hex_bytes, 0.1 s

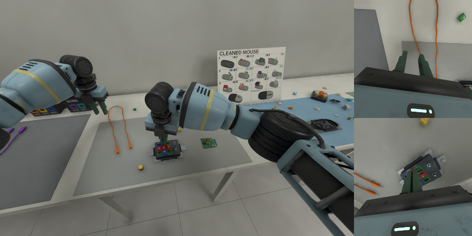R -54 415 311, -3 100 0, 98 3 -21, 2. L -353 377 448, -1 100 0, 100 1 0, 30. Base. Head 0 43. Camera 458, 0 68 73, 100 0 0

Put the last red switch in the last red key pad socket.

8067FD819800800800FF2800800800800800800B9F800800800800800
